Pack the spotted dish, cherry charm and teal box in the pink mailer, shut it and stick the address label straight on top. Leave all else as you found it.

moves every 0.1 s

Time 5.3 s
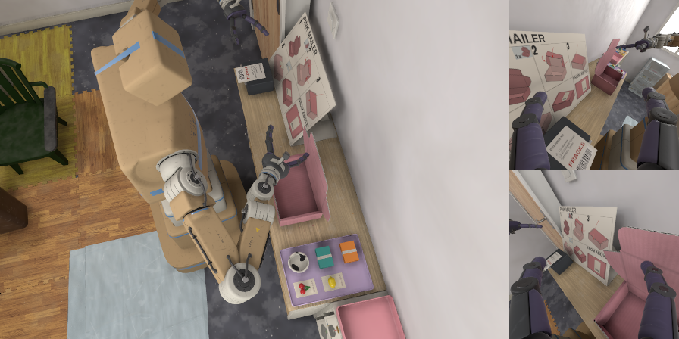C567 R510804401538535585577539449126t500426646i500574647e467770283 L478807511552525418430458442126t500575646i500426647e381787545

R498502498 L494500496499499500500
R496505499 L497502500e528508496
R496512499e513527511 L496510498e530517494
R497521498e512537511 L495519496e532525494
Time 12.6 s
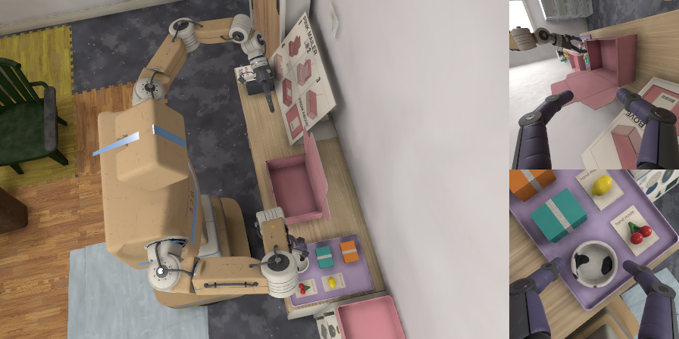C567 R517863317538591481455500411079t500452646i500547647e492765289 L497820444526544414507588547057t500539646i500465647e414786497

R487458518500487501500i500495500e493465509 L492499488513520474500t500495499i500504499
R486462525500484500500i500495500e493473509 L491500487513520474500t500497500i500503500
R486471532500483500500i500495500 L491501486513520474500t500499500i500502500
R489480539499483501500i500495500 L491501487512520475500t500494500i500508499
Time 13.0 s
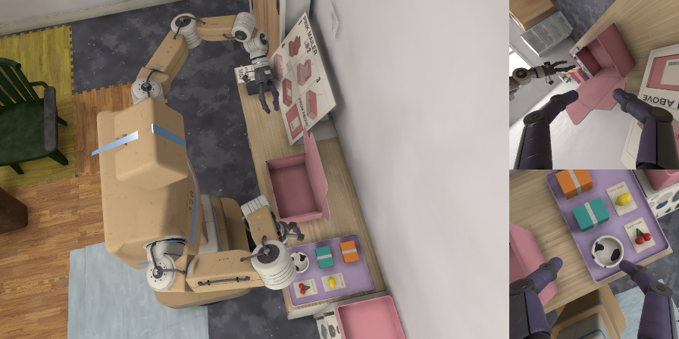C567 R513847328541590490476500403077t500448647i500542647e488749294 L497820443522553418550566556046t500533646i500471646e417780497

R492491545499484501500i500495500 L492501488512521476500t500496500i500501500
R494500548500485500500i500495500 L493501489512522476500t500497499i500505499
R496506550501486500500i500495500 L493501489513522475500t500499500i500497500
R497507549501486500500i500495500 L492501489513522476500
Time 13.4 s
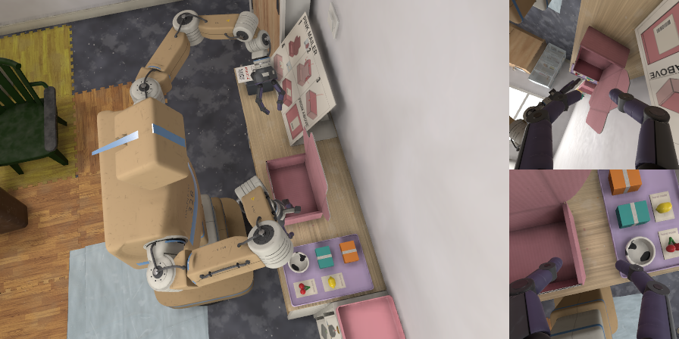C567 R512845348542591499499499400072t500448647i500537647e486750306 L498820443520561424582532547037t500529645i500475646e420776496

R496508548500487500500i500495500 L492500489512522476500i500497501
R496507548501487500500i500495500 L493501489512523476500
R496506539501489500500i500495500 L494501490513523477500
R497505528501492500500i500495500 L494501490513524477500e527485484
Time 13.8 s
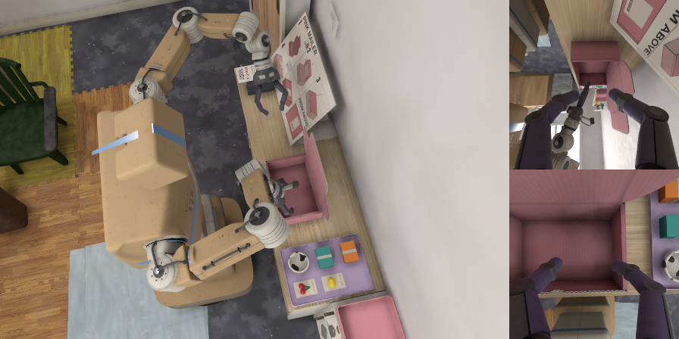C567 R511847366542591506515499401067t500448647i500532647e484754319 L498821442521568429596498527039t500528646i500472647e421772495

R497503512501496500500i500494500 L495501490513524478500
Ri500494500 L495500490513524478500
R496501498i500494500 L496500490513524478500
Ri500494500 L496500492513524479500
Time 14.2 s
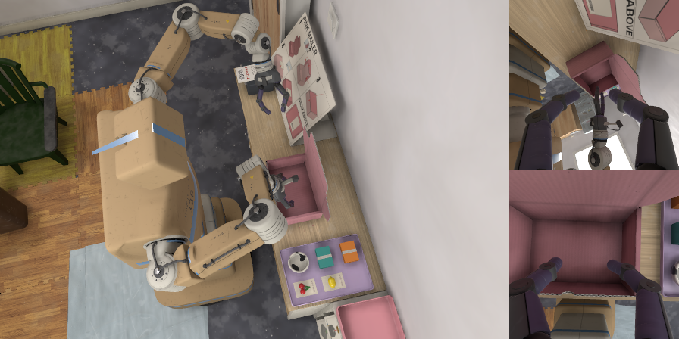C567 R511848371541591509521500402060t500448647i500525647e484754320 L500820442524575438592462488039t500528646i500472647e421767494

Ri500494500 L497500492513524480500
Ri500494500 L498499492514524480500
Ri500494500 L499499492514525480500
Ri500494500 L499499493514524481500
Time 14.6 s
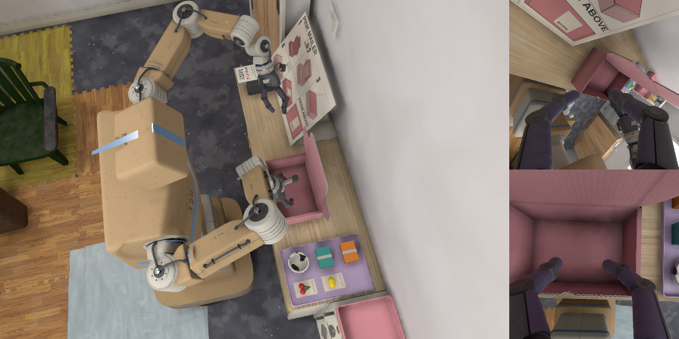C567 R511848371541591509521500402054t500448647i500518647e484754320 L502820442527580446567444451039t500528646i500472647e423763493

Ri500494500 L499498493514525480500
Ri500494500 L499497492514524481500
Ri500494500 L499498492512520485500
Ri500494500 L498498493508515490500
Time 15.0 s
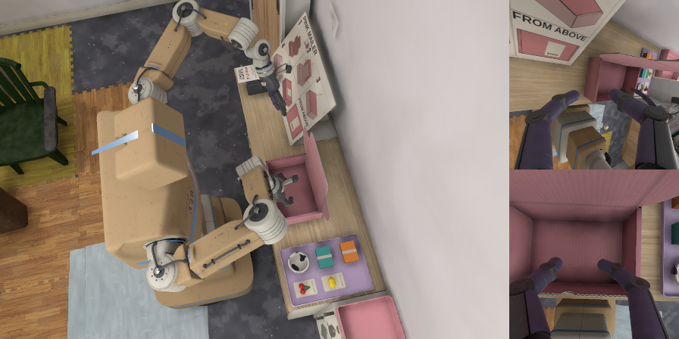C567 R511848371541591509521500402047t500448647i500512647e484754320 L505818441532583454533444423039t500528646i500472647e424760492

Ri500494500 L496500495504509495500
Rt500503499i500496499
Rt500508499i500494497
Rt500507500i500497500
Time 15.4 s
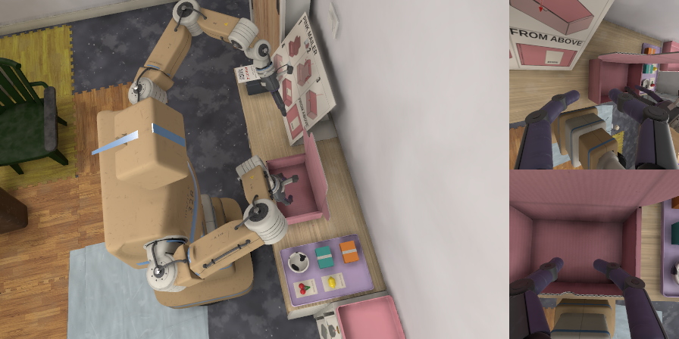C567 R511848371541591509521500402038t500451646i500506646e484754320 L505818441533583455524446419039t500528646i500472647e424760492

Rt500507500
Rt500506500i500500501
Rt500505500 L494501494
R495501497t500505500 L493501492
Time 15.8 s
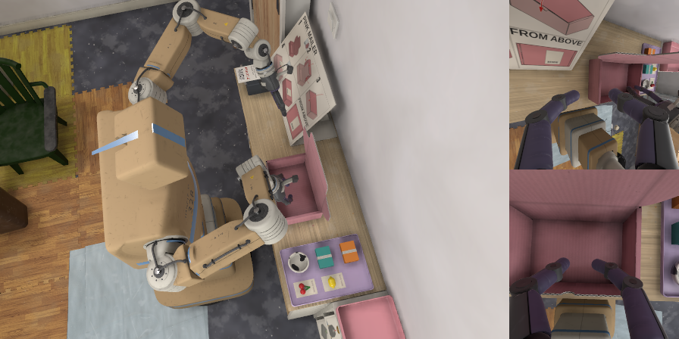C567 R511848371541591509521500402028t500459646i500504647e484754320 L505818441533583455525446420039t500528646i500472647e424760492

R494502497t500505500 L492502492500501500500
Rt500505500
Rt500505500 L494501495
R496501498t500505500
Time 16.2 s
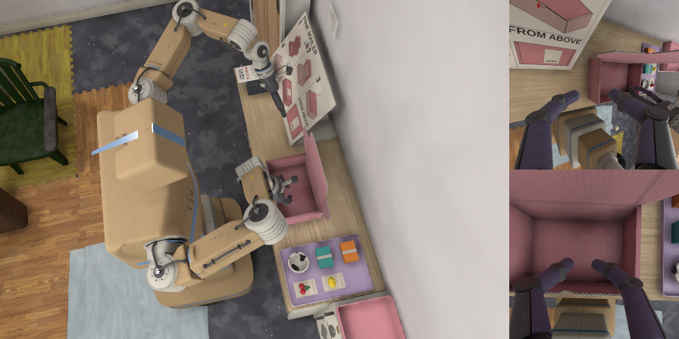C567 R510849371541591509521500402023t500465646i500504646e484755320 L505818440533583455525446420039t500528646i500472647e423760492

Rt500505500
Rt500505500
Rt500505500
Rt500505500
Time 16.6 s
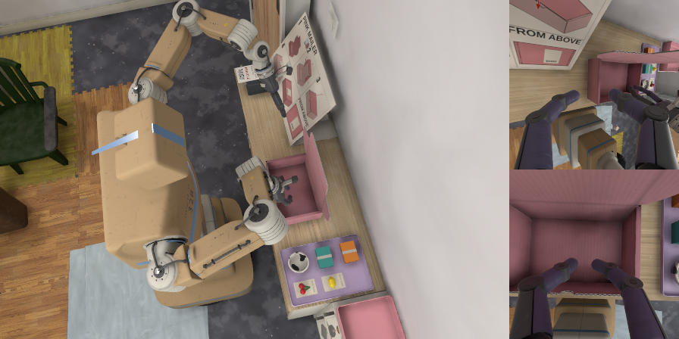C567 R511849371541591509521500402017t500471646i500504646e484755320 L505818440533583455525446420039t500528646i500472647e423760492

Rt500505500
Rt500505500 L494501495
Rt500505500
Rt500505500
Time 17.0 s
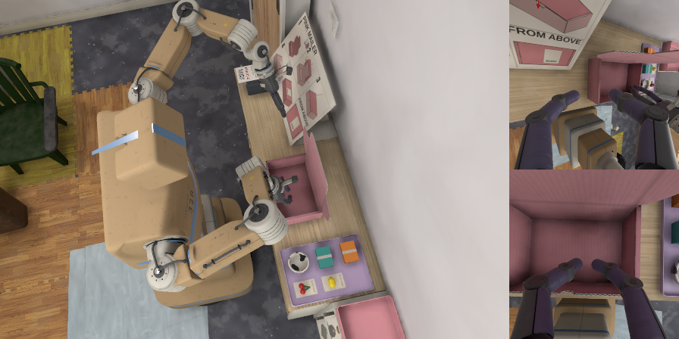C567 R511849371541591509521500402011t500477646i500504646e484755320 L505818440533583455525446420039t500528646i500472647e423760492

Rt500505500
Rt500505500
Rt500505500
Rt500505500
